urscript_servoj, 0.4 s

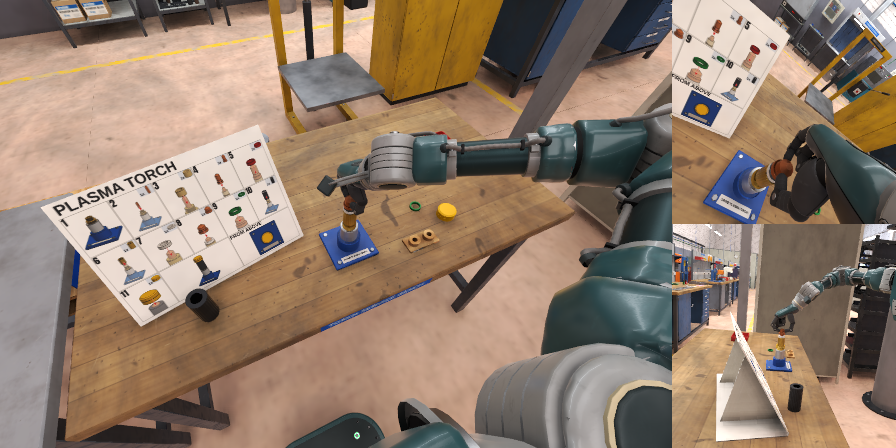R joints 96 70 -113 122 46 -56 69, 504 -237 167, 0 0 -100, 100 -1 0, 10, tips 18 29 106, 18 63 108, 6 45 63, -11 43 56, -22 42 51. Torso joints 765. Base. Head -24 53. Camera 121 -35 659, 55 -24 -80, -40 -92 0
servoj([1.6730, 1.2212, -1.9674, 2.1282, 0.8066, -0.9757, 1.2009])
rq_move(229)
set_thumb([0.018, 0.029, 0.106])
set_index([0.018, 0.063, 0.108])
set_middle([0.006, 0.045, 0.063])
set_ring([-0.011, 0.043, 0.056])
set_little([-0.022, 0.042, 0.051])
set_torso([0.765])
set_base([0.000, 0.000, 0.0000])
set_head([-0.4132, 0.9184])

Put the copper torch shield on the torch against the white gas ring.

servoj([1.6533, 1.2170, -1.9705, 2.1214, 0.7835, -0.9640, 1.2140])
rq_move(255)
set_thumb([0.017, 0.032, 0.105])
set_index([0.019, 0.057, 0.106])
set_middle([0.007, 0.045, 0.063])
set_ring([-0.011, 0.044, 0.055])
set_little([-0.021, 0.041, 0.051])
